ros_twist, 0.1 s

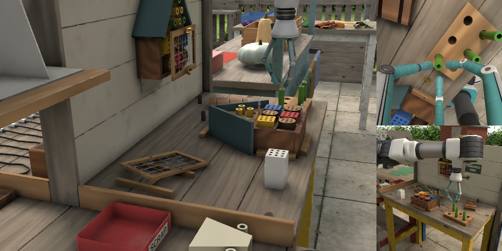R 300 -517 965, 0 0 -100, -93 36 0, 27, tips 0 -20 200, 18 10 199, -17 10 200. Base. Camera 738 821 1310, -9 -94 -34, -99 10 -2

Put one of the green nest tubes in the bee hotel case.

twist: {linear: {x: 0.006, y: -0.001, z: -0.091}, angular: {x: 0.04, y: -0.07, z: 0.00}}
gripper: {position: 0.030}
thumb: {thumb_x: 0.000, thumb_y: -0.017, thumb_z: 0.000}
index: {index_x: 0.019, index_y: 0.009, index_z: 0.001}
middle: {middle_x: -0.033, middle_y: 0.011, middle_z: 0.000}
cmd_vel: {linear: {x: 0.000, y: 0.000}, angular: {z: 0.00}}
